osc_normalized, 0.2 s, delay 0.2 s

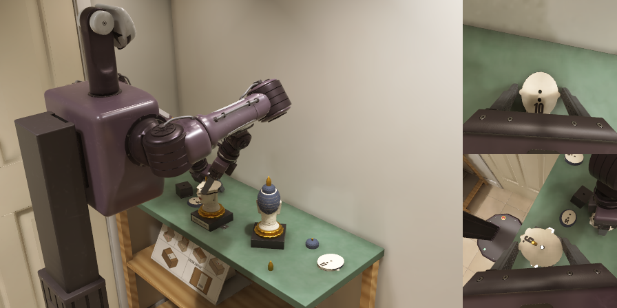R 441 104 145, -26 43 -87, 86 52 0, 83. L 595 282 15, 49 6 -87, 12 -99 0, 84. Base. Camera -513 -1117 948, 60 69 -41, 75 -66 -3

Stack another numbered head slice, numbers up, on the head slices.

[-0.005, 0.001, -0.006, 0.000, 0.000, 0.000, -0.42, -0.001, -0.003, 0.002, -0.001, 0.005, 0.000, -0.34, 0.000, 0.000, 0.000]
